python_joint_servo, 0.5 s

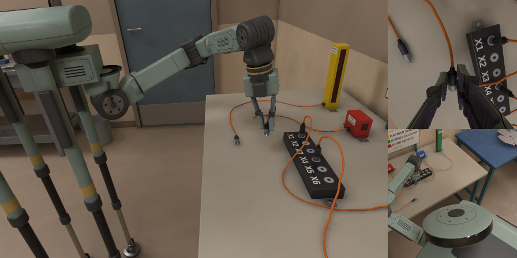R joints -17 107 75 98 80 99 -139, 668 -286 100, 16 -5 -99, 81 -56 16, 14. Torso joints 572. Base. Camera 345 -847 437, 17 86 -48, 97 -24 -9
arm.servo_j([-0.304, 1.864, 1.301, 1.702, 1.394, 1.722, -2.419])
arm.gripper.move(0.014)
torso.move(0.572)
base.move(0.000, 0.000, 0.000)

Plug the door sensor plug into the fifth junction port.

arm.servo_j([-0.027, 2.051, 1.493, 1.711, 1.759, 1.781, -2.207])
arm.gripper.move(0.000)
torso.move(0.573)
